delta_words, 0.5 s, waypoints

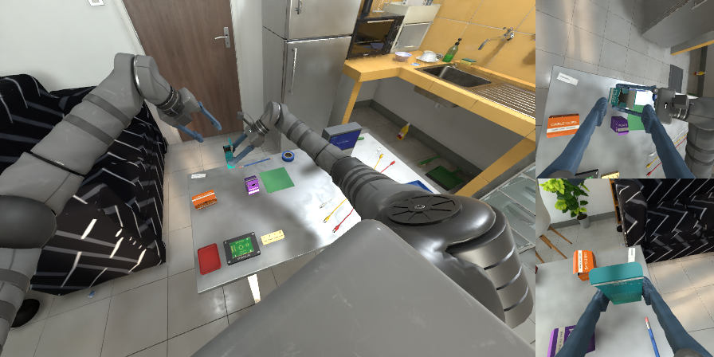R -153 518 577, -73 64 -22, -29 -1 96, 51. L -203 365 538, 28 85 45, 85 -43 29, 60. Camera 624, 0 75 66, 100 0 0

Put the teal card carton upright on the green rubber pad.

R right 166 up 5 near 24 cw 12 close 4 L right 0 tipaway 0
